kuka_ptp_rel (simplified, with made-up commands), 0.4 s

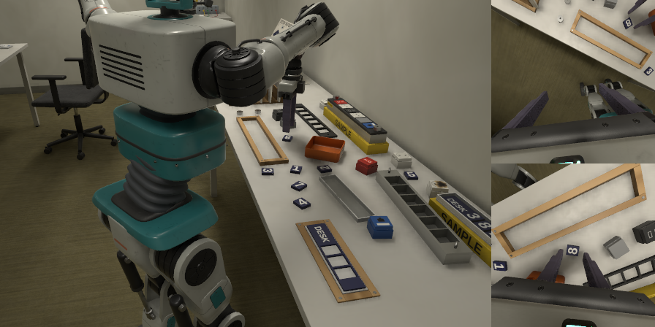R joints 104 -5 -128 60 -56 66 118, 536 7 53, 0 0 -100, 91 41 0, 50. L joints -16 125 33 124 -55 81 -134, 337 284 244, 0 0 -100, 0 -100 0, 128. Torso joints 389. Base. Camera -488 -771 568, 64 61 -46, 69 -72 0

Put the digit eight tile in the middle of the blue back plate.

R: PTP_REL {A1 -4.96, A2 0.69, A3 1.92, A4 -0.75, A5 -5.54, A6 -1.10, A7 1.47}
L: PTP_REL {A1 0.11, A2 -0.05, A3 0.00, A4 0.01, A5 0.04, A6 0.09, A7 -0.01}
